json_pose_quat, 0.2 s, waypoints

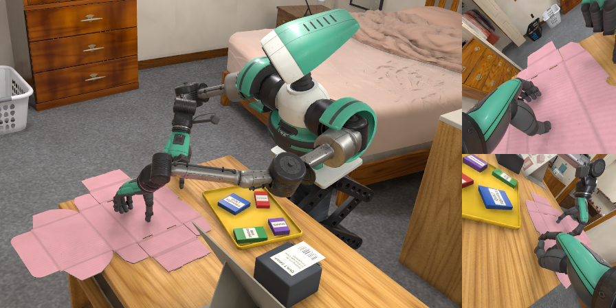R 491 -82 840, 5 7 -100, 66 75 8, 0, tips 33 78 95, 29 110 121, 5 40 64, -10 37 58, -22 37 54. L 692 26 843, -1 -1 -100, -30 96 -1, 60, tips 15 -9 124, 21 -84 125, 4 -84 125, -12 -85 122, -28 -87 109. Base. Camera 1216 1120 1717, -53 -69 -49, -82 57 7
{"right": {"position": [0.491, -0.082, 0.840], "rotation": [0.012, 0.353, 0.934, 0.041], "gripper": 0.000, "thumb": [0.033, 0.078, 0.095], "index": [0.029, 0.110, 0.121], "middle": [0.005, 0.040, 0.064], "ring": [-0.010, 0.037, 0.058], "little": [-0.022, 0.037, 0.054]}, "left": {"position": [0.692, 0.026, 0.843], "rotation": [0.006, 0.150, -0.989, 0.004], "gripper": 0.060, "thumb": [0.015, -0.009, 0.124], "index": [0.021, -0.084, 0.125], "middle": [0.004, -0.084, 0.125], "ring": [-0.012, -0.085, 0.122], "little": [-0.028, -0.087, 0.109]}, "base": [0.000, 0.000, 0.000]}

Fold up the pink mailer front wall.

{"right": {"position": [0.491, -0.081, 0.840], "index": [0.028, 0.109, 0.122]}, "left": {"position": [0.692, 0.026, 0.841], "rotation": [0.006, 0.147, -0.989, 0.004], "thumb": [0.015, -0.009, 0.125], "index": [0.021, -0.085, 0.125], "middle": [0.004, -0.086, 0.125], "ring": [-0.012, -0.084, 0.122]}}
